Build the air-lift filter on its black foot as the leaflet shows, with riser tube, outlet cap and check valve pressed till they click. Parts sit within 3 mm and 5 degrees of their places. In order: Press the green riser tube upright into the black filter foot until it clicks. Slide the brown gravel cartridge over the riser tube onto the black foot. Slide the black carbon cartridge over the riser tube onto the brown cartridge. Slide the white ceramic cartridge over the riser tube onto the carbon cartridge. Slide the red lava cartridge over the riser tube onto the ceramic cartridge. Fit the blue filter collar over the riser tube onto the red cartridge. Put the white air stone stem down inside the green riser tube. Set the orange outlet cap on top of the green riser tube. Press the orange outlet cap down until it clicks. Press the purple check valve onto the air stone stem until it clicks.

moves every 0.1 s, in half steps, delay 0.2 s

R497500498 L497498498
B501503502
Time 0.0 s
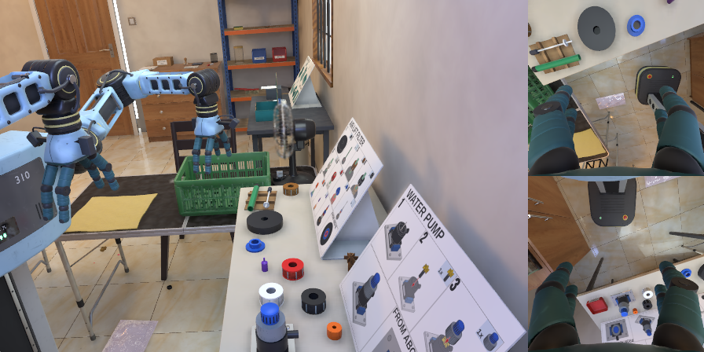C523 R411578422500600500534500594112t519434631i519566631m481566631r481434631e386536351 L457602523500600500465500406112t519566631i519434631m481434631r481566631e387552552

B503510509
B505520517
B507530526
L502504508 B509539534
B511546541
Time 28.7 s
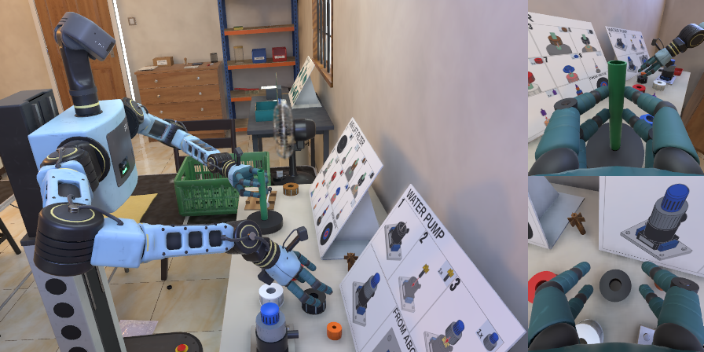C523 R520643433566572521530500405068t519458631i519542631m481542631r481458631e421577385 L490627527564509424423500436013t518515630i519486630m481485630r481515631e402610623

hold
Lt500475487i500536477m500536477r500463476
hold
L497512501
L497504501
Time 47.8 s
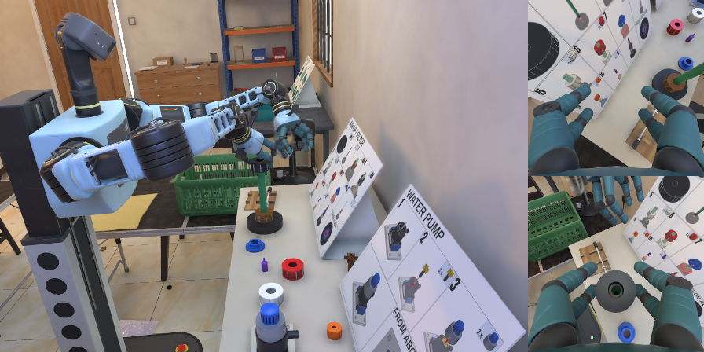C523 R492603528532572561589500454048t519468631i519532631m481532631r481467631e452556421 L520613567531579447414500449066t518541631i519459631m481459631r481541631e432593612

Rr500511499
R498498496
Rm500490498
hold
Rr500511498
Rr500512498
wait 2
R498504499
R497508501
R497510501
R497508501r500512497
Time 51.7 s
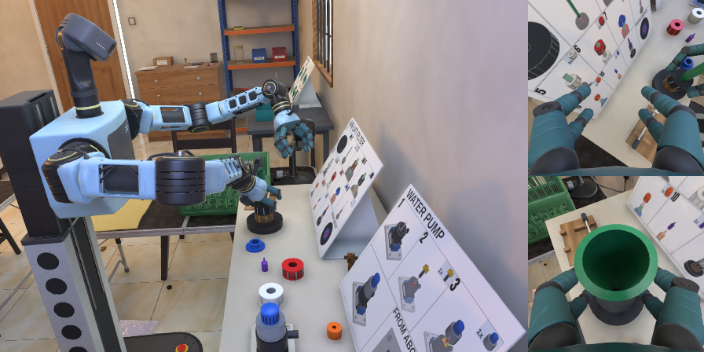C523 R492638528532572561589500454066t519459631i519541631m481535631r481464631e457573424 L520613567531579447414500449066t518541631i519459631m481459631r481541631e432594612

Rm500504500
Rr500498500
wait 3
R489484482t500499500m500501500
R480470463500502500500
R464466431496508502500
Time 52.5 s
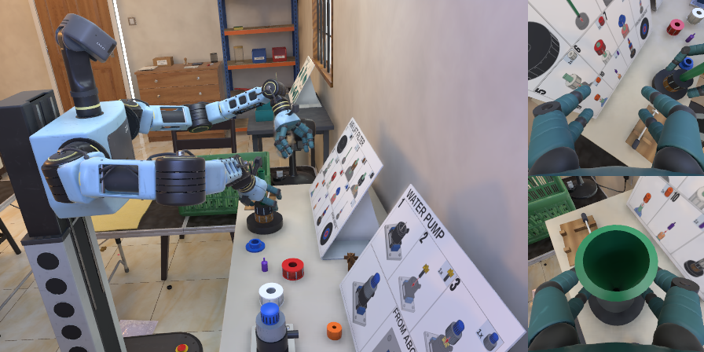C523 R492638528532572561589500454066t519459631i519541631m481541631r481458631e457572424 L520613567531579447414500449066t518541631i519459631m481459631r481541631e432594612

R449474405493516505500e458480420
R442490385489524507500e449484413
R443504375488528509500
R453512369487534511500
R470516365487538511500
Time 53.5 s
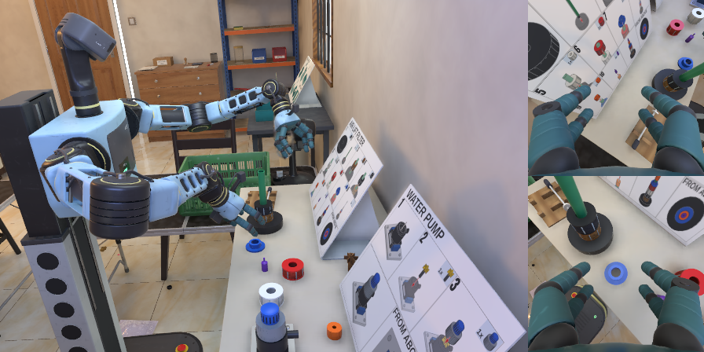C523 R481636489542580542570500429067t519458631i519541631m481541631r481458631e437571396 L520613567531579447414500449066t518541631i519459631m481459631r481541631e432593612

R544504364496548502500
R542504365497548501500
R538504363497550501500
R536510366499548502500
R533518376497546501500
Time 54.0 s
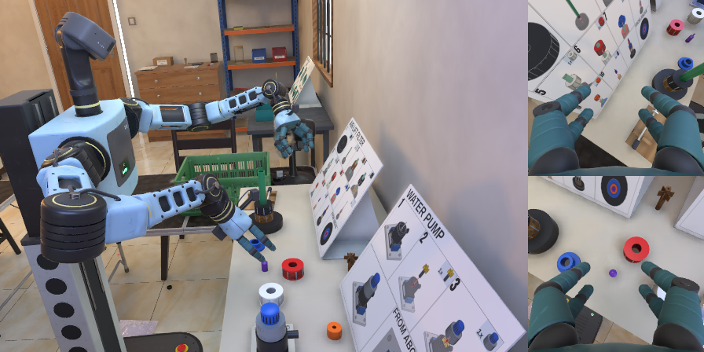C523 R490637460551583524543501410067t519458631i519541631m481541631r481458631e419574385 L520613567531579447414500449066t518541631i519459631m481459631r481541631e432593612

R528530403498536499500
R521534436498524499500
R513528466
hold
hold
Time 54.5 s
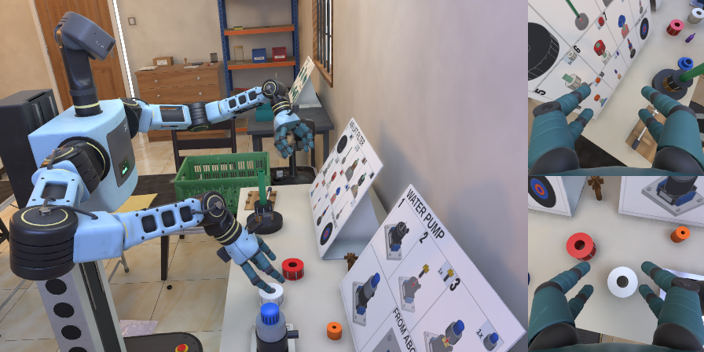C523 R496641441555583512520501402067t519458631i519541631m481541631r481458631e413577382 L520613567531579447414500449066t518541631i519459631m481459631r481541631e432593611

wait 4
R499498502
hold
hold
hold
R507516504
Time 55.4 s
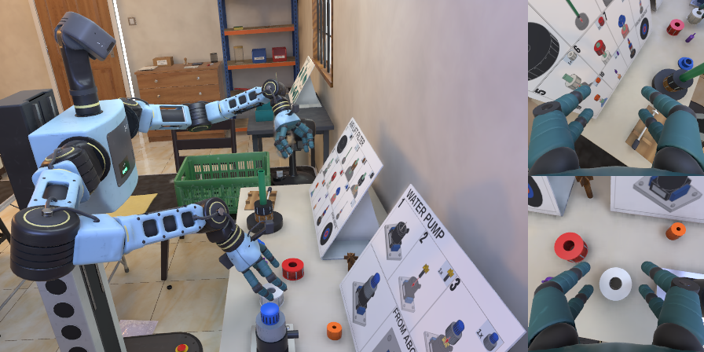C523 R497643439555583510518500402067t519458631i519541631m481541631r481458631e413577382 L520613567531579447414500449066t518541631i519459631m481459631r481541631e432593611

R512532507t500506500i500494500m500495500r500505500
R512544507
R509544505t500505500m500495500r500505500
R503530502t500505500i500495500m500495500r500505500
Ri500496500m500495500r500505500
Rt500504500i500494500m500494500r500505500
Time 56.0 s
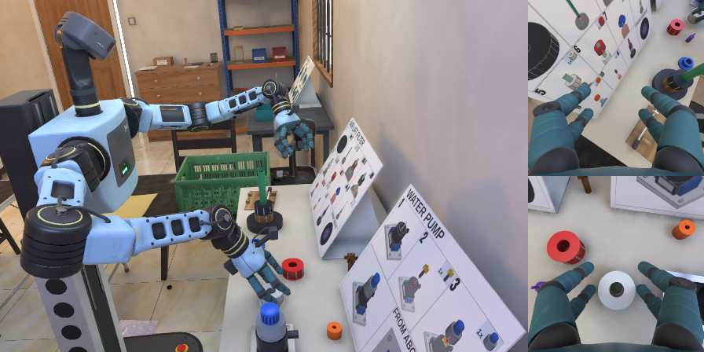C523 R499649440555583510518500402056t519464631i519536631m481537631r481463631e418577384 L521614567531579447414500449066t518541631i519459631m481459631r481541631e432593611

R497502501t500509499i500486498m500485498r500514498
Rt500514497i500478495m500477495r500523495
Rt500498501i500503501m500498500r500502500
Rt500493501i500510502
R497498501
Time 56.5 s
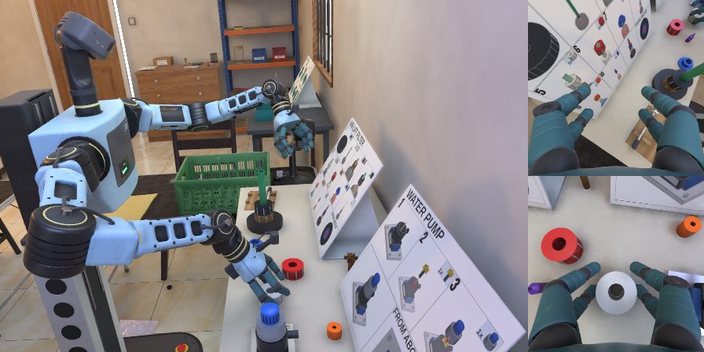C523 R499651440555583510518500402026t519477629i519519629m481533631r481467631e418577384 L520613567531579447414500449066t518541631i519459631m481459631r481541631e432593611

R499484502m500497500
R499468502m500496500r500503499
R500456500r500504499
R498454499m500495500
Rr500505500
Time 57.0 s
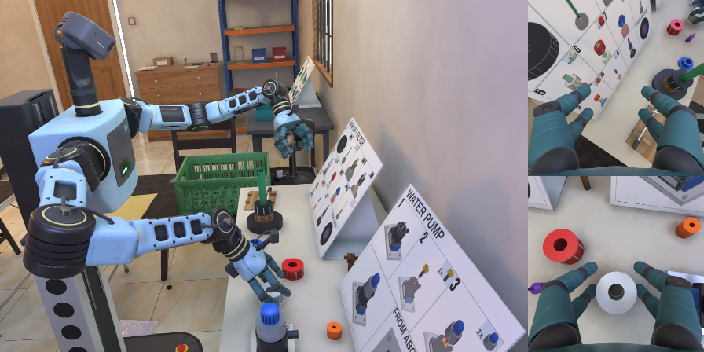C523 R499649440555583510518500402048t519468631i519532631m481534631r481466631e417577384 L520614567531579447414500449066t518541631i519459631m481459631r481541631e432593611

R497482501
Rm500494500
Rm500494499r500506499
hold
Rm500494499r500507499
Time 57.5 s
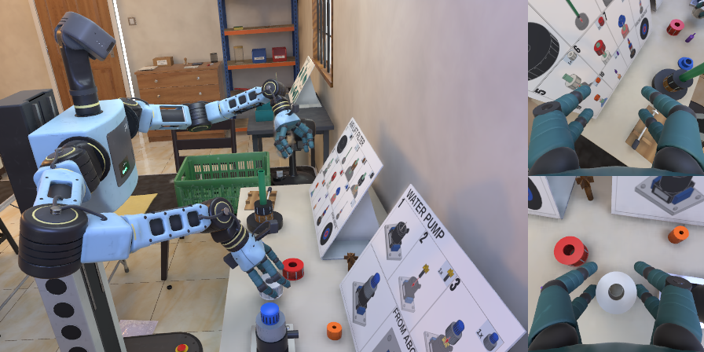C523 R499643440555583510518500402048t519468631i519532631m481534632r481466631e416577383 L520613567531579447414500449066t518541631i519459631m481459631r481541631e432593611

R499494502
R496476514500498500500m500493499r500507499
R495454532500492500500
R493436563500484500500r500508499
R491426592500476500500m500492498
R488426613500470500500
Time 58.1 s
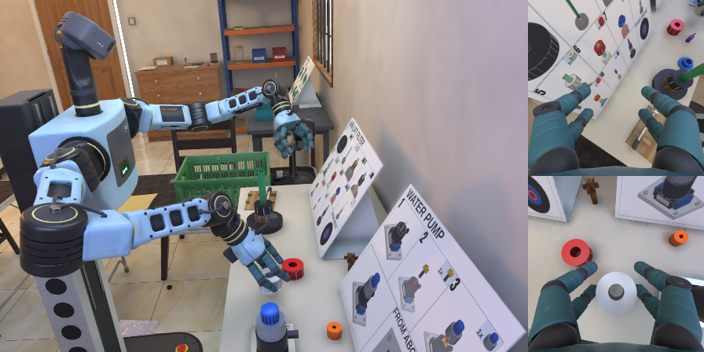C523 R499640443555583511519500402048t519468631i519532631m481534631r481466631e416576383 L520613567531579447414500449066t518541631i519459631m481459631r481541631e432593611

R488426625500466500500r500509499
R487428629500464500500m500492499e573460545
R487428629500464500500e576456553
R485426630500464500500m500491499r500510499e573450558
R485426630500464500500
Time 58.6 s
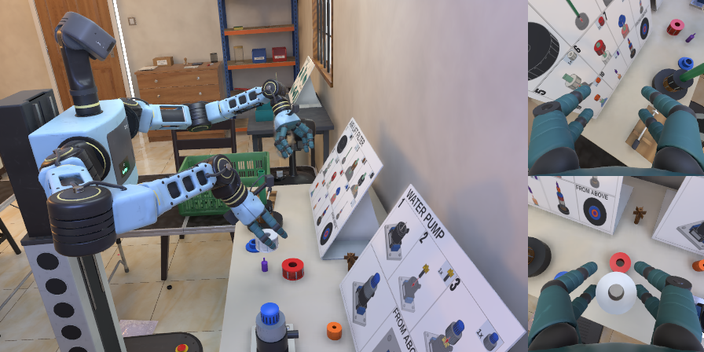C523 R497624468551583523541500409048t519468631i519532631m481534631r481466631e429569390 L520614567531579447414500449066t518541631i519459631m481459631r481541631e432593612

R486424628502466501500
R486424628502466501500m500490499
R486428631502466501500r500510498e561456582
R485430633500464500500e557456589
R486436635501464498500m500489499r500511498
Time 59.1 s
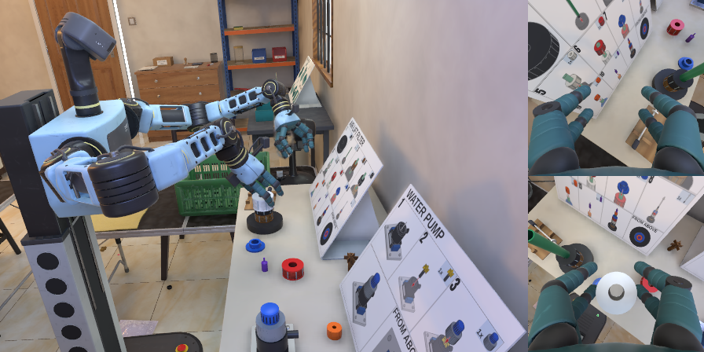C523 R496611491544583533559500419048t519468631i519532631m481534631r481467631e440562401 L520613567531579447414500449066t518541631i519459631m481459631r481541631e432593612

R486444635503466499500
R488456636503466499500
R489472630503470499500
R490498601503476499500m500488498r500511498e532500581
R494520566504484498500
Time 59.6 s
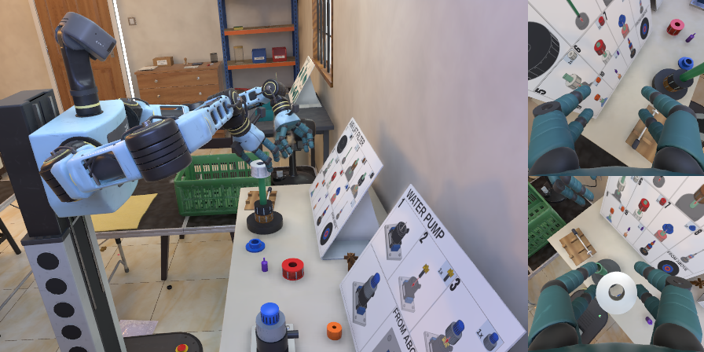C523 R493600520535584543578500437048t519468631i519532631m481534631r481467631e453555423 L520613567531579447414500449066t518541631i519459631m481459631r481541631e432593612

R495524532m500487498r500512498
hold
hold
R499502497500500500500
Rm500486498
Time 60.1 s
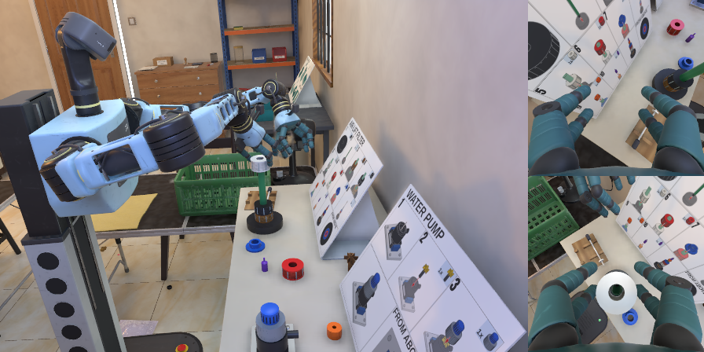C523 R493603529532583546582500443048t519468631i519532631m481534631r481467631e456556430 L520613567531579447414500449066t518541631i519459631m481459631r481541631e432593612

hold
Rr500513498
R497500498
R498506496
R498512496m500486497
R498514496m500485497
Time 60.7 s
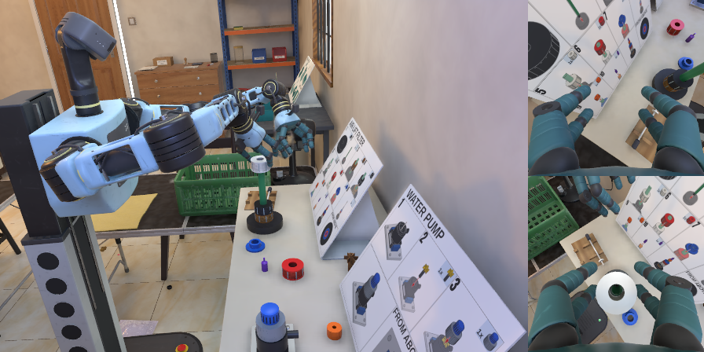C523 R493603529532583546582500442048t519468631i519532631m481533631r481467631e456556430 L520613567531579447414500449066t518541631i519459631m481459631r481541631e432593612

R498512496r500514498
R498512496
R497512498
hold
R498504499m500485497r500515497
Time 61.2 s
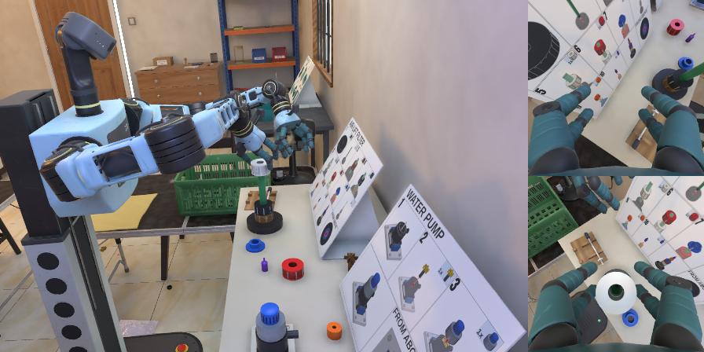C523 R493606529532583546582500442048t519468631i519532631m481533631r481466631e456557429 L520613567531579447414500449066t518541631i519459631m481459631r481541631e432593612

hold
hold
Rr500516497
Rm500484497
hold
hold
R498498496
Rr500517497
R496498495
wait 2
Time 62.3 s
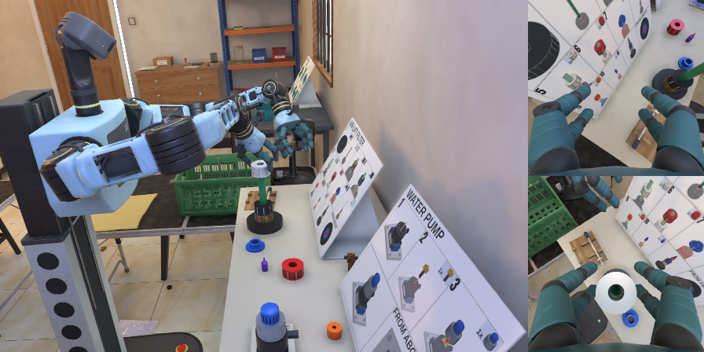C523 R493607529532583546582500442048t519468631i519532631m481533631r481467631e456557429 L520613567531579447414500449066t518541631i519459631m481459631r481541631e432593612

Rm500483497r500518497
hold
hold
R498522499r500518496
R498546499
R498576499e509528505
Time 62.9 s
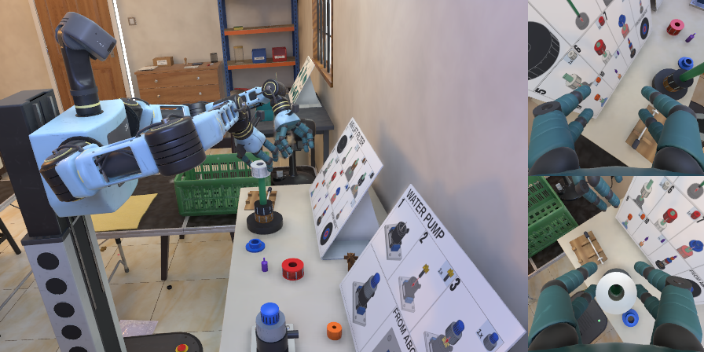C523 R493607528532583546582500442048t519468631i519532631m481533631r481467631e456558429 L520613567531579447414500449066t518541631i519459631m481459631r481541631e432593612

R499590497e510536503
R498598496m500482496r500518496e510538506
R497594498e510542506
R497578498r500519496e508532507
R497556498t500494500i500506500m500488498r500513497
